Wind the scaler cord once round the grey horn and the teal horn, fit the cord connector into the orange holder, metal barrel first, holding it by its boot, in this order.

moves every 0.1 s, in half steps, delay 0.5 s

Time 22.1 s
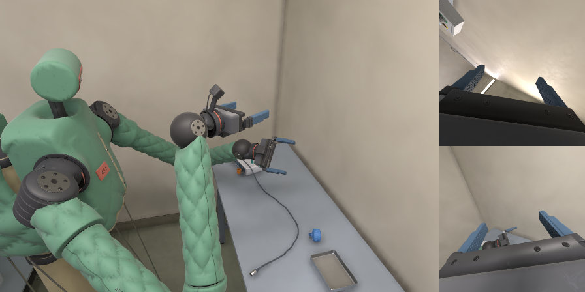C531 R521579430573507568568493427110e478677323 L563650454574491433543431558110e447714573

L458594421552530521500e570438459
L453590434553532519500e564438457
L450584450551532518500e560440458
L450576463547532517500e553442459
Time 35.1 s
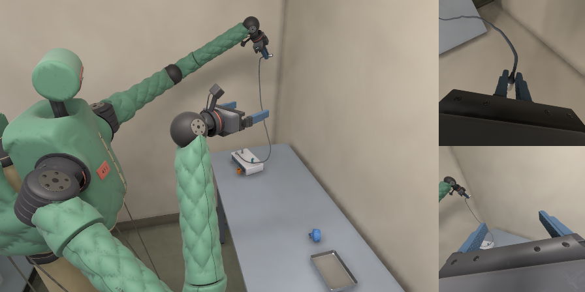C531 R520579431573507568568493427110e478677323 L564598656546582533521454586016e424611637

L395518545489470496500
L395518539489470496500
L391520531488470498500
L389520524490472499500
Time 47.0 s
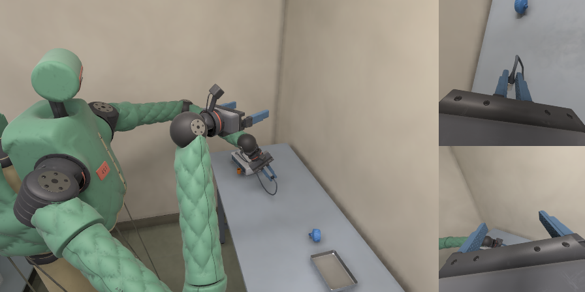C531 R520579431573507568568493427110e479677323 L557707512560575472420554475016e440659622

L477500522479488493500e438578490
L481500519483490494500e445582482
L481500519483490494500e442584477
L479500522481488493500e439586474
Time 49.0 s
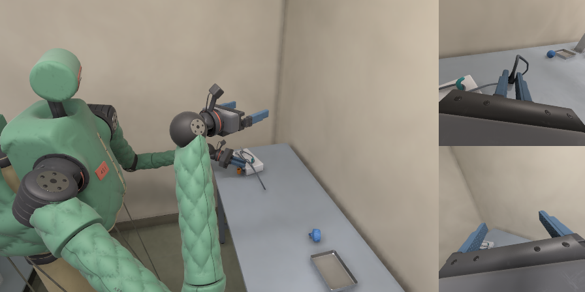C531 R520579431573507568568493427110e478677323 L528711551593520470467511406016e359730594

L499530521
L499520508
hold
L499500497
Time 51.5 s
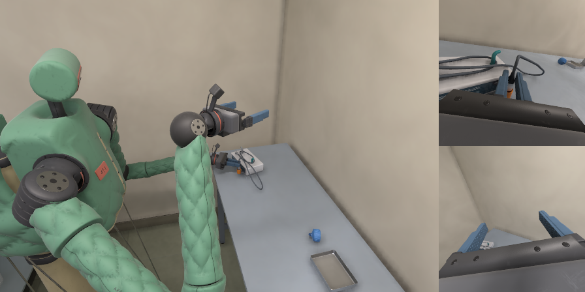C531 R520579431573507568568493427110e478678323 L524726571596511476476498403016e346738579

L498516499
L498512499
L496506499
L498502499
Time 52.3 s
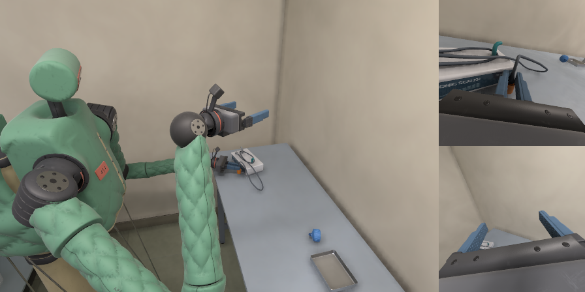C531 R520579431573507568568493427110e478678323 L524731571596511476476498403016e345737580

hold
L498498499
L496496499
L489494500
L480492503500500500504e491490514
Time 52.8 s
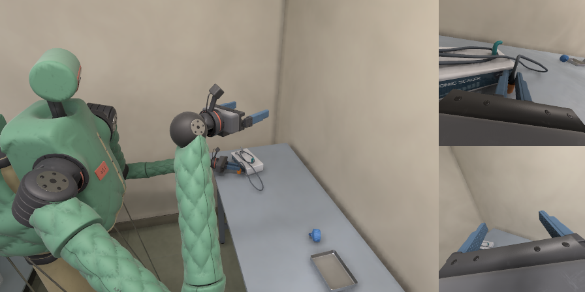C531 R520579431573507568568493427110e478678323 L523732571596511476476498403016e345737580

L461486509e472484518
L447476513501502503504
L438468514503502514500
L438456514508500526504
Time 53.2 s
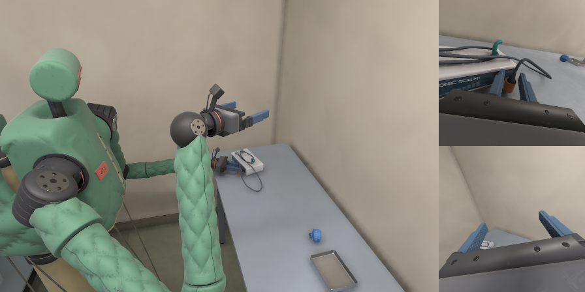C531 R520579431573507568568493427110e478678323 L523732571596511476476498403030e344737580

L447452513509500533500e491506484
L458448510509500535504e518522473
L470446506510500531500e544534460
L477446505509498529504e557540459
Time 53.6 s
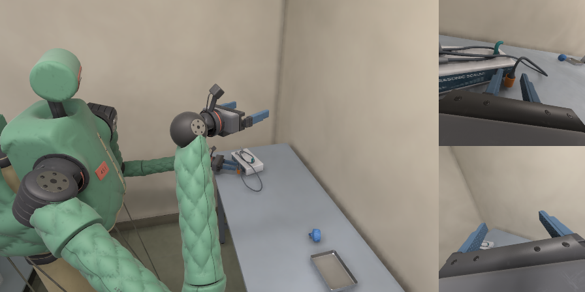C531 R520579431573507568568493427110e478678323 L515729573596513475475498403038e335733583

L486458503506500519500e553528470
L491470501502500511500e543520481
L494484498e526510492
Le515506499
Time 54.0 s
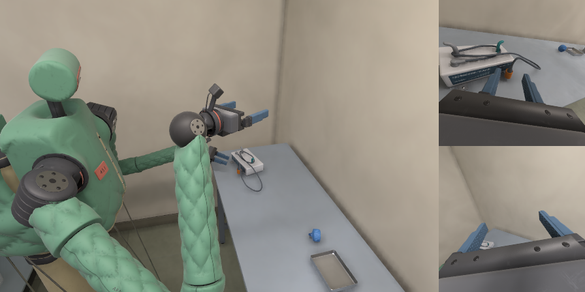C531 R520579431573507568568493427110e478678323 L505719576590536477476498403046e335736577

L498496499
hold
hold
hold
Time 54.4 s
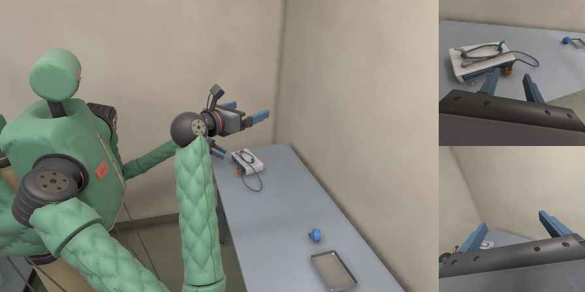C531 R521579431573507568568493427110e478678323 L502713577586547478476498403050e341740573

hold
hold
hold
hold
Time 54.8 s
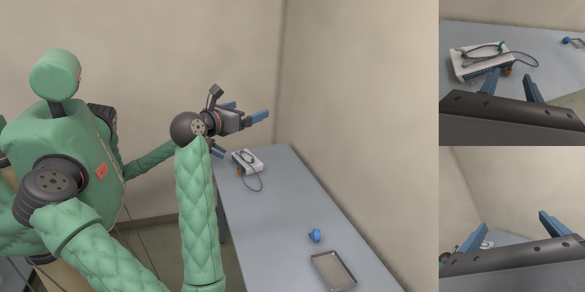C531 R520579431573507568568493427110e479678323 L502712577585547479477498403050e342741573

hold
hold
hold
hold
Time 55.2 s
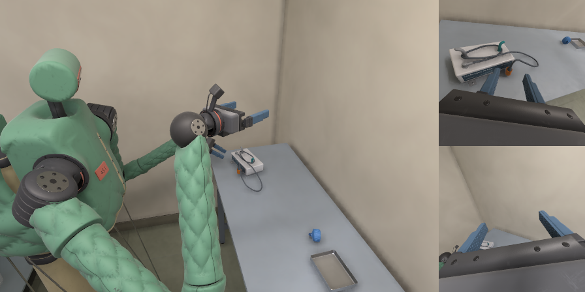C531 R520579431573507568568493427110e478678323 L502712577585547478476498403050e342741573

done
